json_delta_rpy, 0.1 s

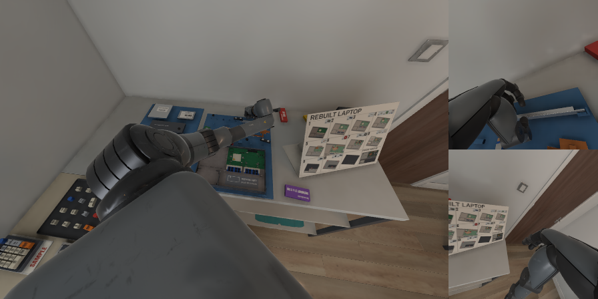R 582 -241 430, 0 0 -100, 100 0 0, 96, tips 17 -13 122, 29 106 123, 6 107 125, -18 107 121. L 670 430 28, 4 4 -100, -43 -90 -5, 10, tips 17 -28 107, 26 -65 109, 6 -44 75, -13 -40 67. Base. Head 48 55. Camera 99 53 662, 39 43 -82, 74 -68 0

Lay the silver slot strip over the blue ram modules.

{"left": {"position": {"x": 0.1, "y": 0.1, "z": -2.2}}}
